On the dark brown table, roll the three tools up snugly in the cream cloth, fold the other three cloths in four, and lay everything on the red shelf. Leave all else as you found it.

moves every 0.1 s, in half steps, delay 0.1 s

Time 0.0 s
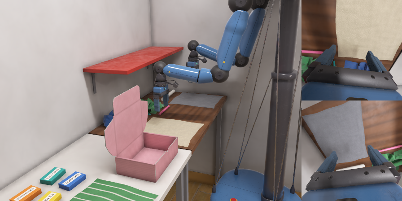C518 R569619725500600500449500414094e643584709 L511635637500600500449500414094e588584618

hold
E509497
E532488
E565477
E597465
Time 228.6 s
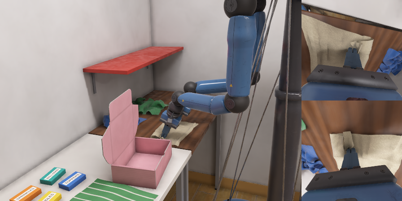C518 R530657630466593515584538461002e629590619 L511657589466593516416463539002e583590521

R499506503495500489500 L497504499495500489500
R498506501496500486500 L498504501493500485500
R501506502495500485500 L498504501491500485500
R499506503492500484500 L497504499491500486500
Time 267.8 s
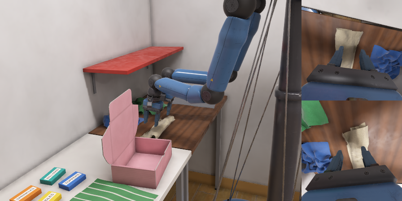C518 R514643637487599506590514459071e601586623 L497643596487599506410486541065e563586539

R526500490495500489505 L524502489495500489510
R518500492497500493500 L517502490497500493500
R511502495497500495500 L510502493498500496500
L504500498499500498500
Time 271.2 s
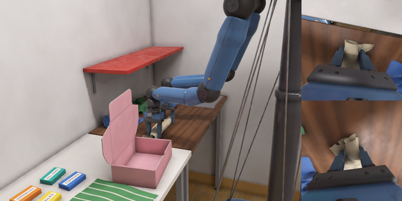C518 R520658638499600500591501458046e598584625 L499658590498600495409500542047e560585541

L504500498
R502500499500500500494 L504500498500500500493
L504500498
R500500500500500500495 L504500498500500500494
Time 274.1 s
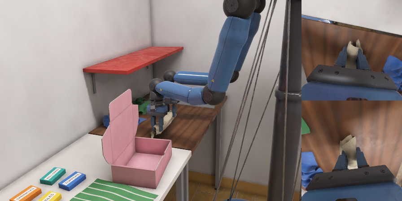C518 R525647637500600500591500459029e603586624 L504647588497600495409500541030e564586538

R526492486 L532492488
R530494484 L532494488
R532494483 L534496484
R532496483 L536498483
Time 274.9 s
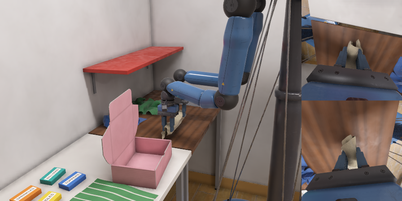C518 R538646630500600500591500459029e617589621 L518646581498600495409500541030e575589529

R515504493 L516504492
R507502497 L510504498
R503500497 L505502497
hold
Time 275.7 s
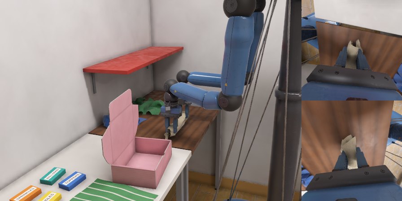C518 R542647629500600500591500459029e621589620 L521647580498600495409500541030e578589526

hold
hold
hold
hold
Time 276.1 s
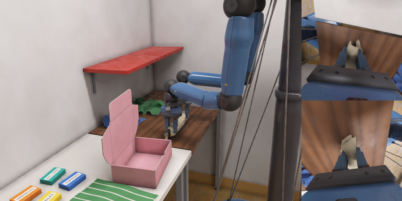C518 R542647629500600500591500459029e621589620 L521647580498600495409500541030e578589526

hold
R498500501 L499500503
R495500503 L497500503
R490500502 L493500503
R486502504 L491502504
R485504505 L488504508
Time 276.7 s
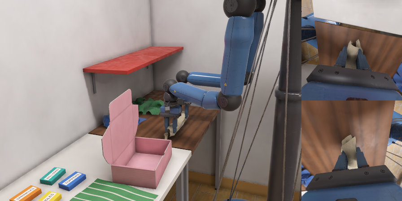C518 R541648629500600500591500459029e620589620 L520647580498600495409500541030e578589526

R483504506 L486506509
R481504507 L485506509
R481504507 L485506509
R481506507 L485506507
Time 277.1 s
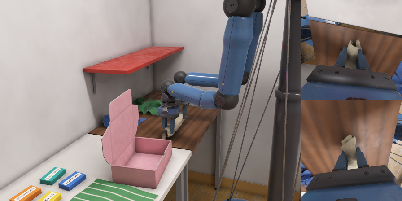C518 R538649631500600500591500459029e617589621 L517649582498600495409500541030e575589529

R483506506 L485506507
R483506506 L486506509
R484506508 L488506508
R485506507 L488506508
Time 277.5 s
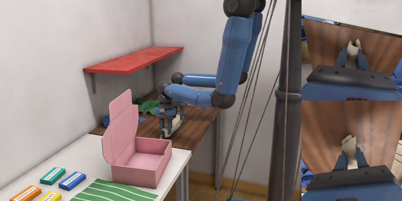C518 R534651632500600500591500459029e613588621 L513651583498600495409500541030e573589531

R486506504 L490506507
R488506503 L491506504
R488504503 L493508503
R490504502 L494506505
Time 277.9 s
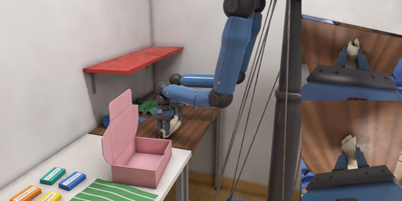C518 R532652633500600500591500459029e611588622 L511652584498600495409500541030e571588533

R492504502 L495504504
R494502501 L497504503
R496502500
R497500499
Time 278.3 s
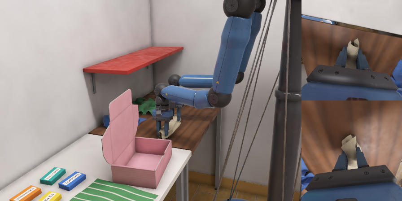C518 R530654634500600500591500459029e609588622 L510654585498600495409500541030e569588534

hold
hold
L500500500
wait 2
R499498498 L504500500
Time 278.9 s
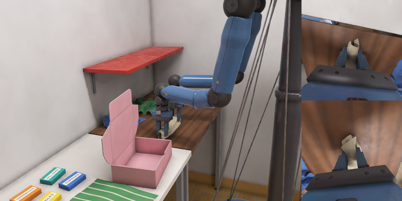C518 R530654634500600500591500459029e609588622 L510654585498600495409500541030e569588534

R501500497 L506500499
R505502496 L507502497
R506502495 L511504495
R510504493 L513506494
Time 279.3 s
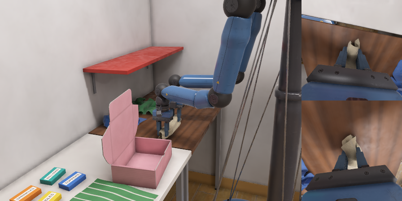C518 R531654634500600500591500459029e610588622 L510654585497600495409500541030e570588533

R514508491 L515508493
R514510491 L517510494
R514512491 L517512494
R510516493 L514516496
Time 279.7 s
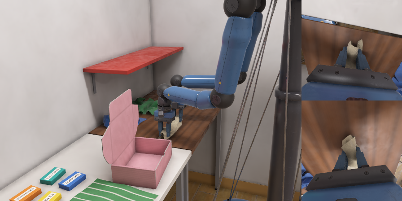C518 R533654633499600501591501459029e612588621 L513654584497600495409499541030e572588532

R508518494 L512518497
R507518497 L507516497
R505518497 L507516497
R504518498
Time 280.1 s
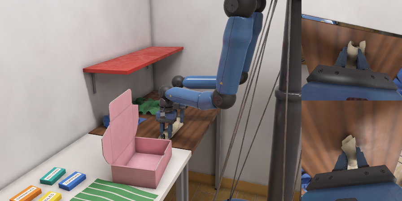C518 R535655632499600500591501459029e614588621 L514655583497600495409499541029e573589531

hold
L504512498
hold
hold
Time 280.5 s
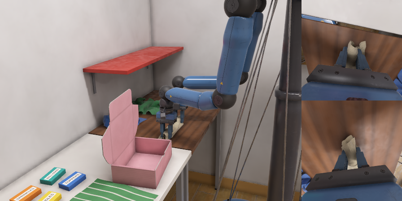C518 R535655632499600500591501459029e614589621 L514656583497600495409499541029e573589530

hold
R502510499 L504508498
R500504500499502498510 L502504499499502498510
R498502501499502498505 L502502499499502498505
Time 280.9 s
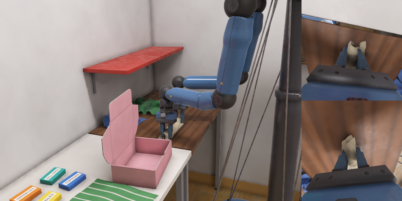C518 R535655631499600500591501459029e614589621 L515656583497600495409499541029e573589530

R498500501500504500511 L502500499499502498510
hold
hold
hold
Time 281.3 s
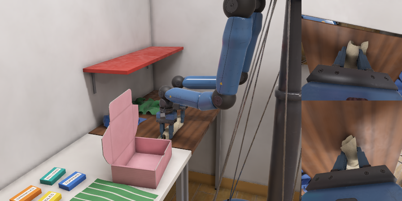C518 R535655632499600500591501459034e614589621 L515656583498600495409500542034e573589530

R500498500500500500505 L500500500501500502506
hold
R500498500 L500498500
R500496500 L500496500
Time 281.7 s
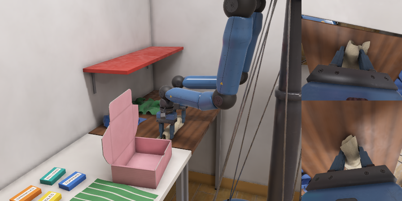C518 R535655632499600500591501458045e614589621 L515656583497600495409500542045e574589530

R502494499 L500492500
R502488499 L500484500
R500482500500500500503 L500478500500500500503
R498474501 L500470500
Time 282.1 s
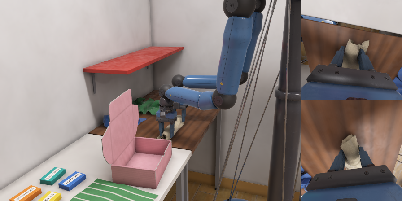C518 R535653631499600500591501458045e614589621 L515653583497600495409499542045e574589530

R498466501500500500507 L498466501500500500507
R495466503 L495466503
R491470504500500500515 L491470504499500498519
R484474508 L484474508
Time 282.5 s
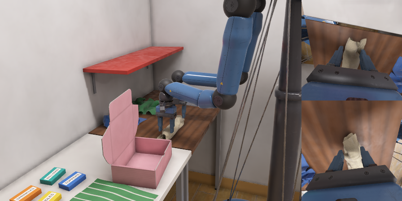C518 R534646632499600500591501458058e613588621 L514646583497600496409499542058e573589531

R478480510499500498510 L476480511500500500510
R476488511 L475488512
R476494511500500500500 L478494510
R485498507 L485496507
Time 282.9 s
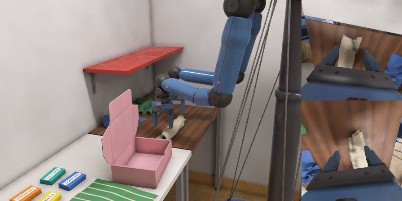C518 R530642634500600500591500458075e609588622 L510642585498600495409500542075e570588533

hold
hold
L502500499
hold
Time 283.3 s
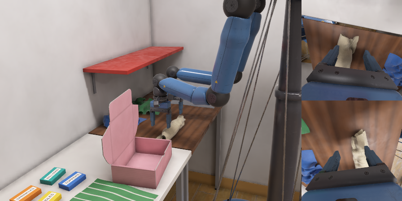C518 R528642635500600500591500458075e607587623 L508642586498600495409500542075e568588535

hold
B500497499
B502490494
B503479488
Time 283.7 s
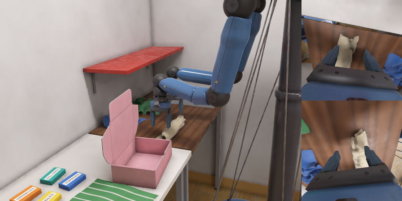C518 R528642635500600500591500458075e608587624 L508642587498600496409500542075e569588537

B505468481
B506458476
B507450471
B507444468
